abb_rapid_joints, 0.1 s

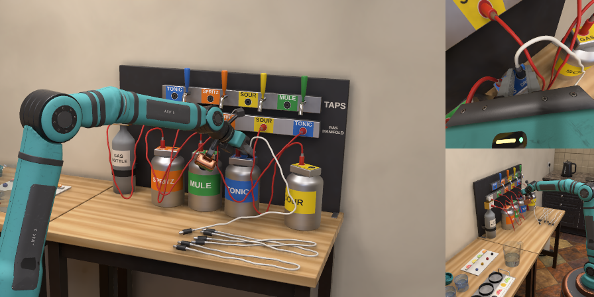R joints 41 11 92 -13 23 -165, 712 -600 1004, 55 -60 -58, -74 -68 1, 24. Camera -1212 -557 1493, 97 2 -24, 3 -100 3
MoveAbsJ [41.4,10.8,92.0,-13.2,23.1,-164.8], vmax, fine, tool0;
g_MoveTo 23.9;

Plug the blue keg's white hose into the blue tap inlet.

MoveAbsJ [41.2,9.4,92.7,-13.2,23.8,-164.8], vmax, fine, tool0;
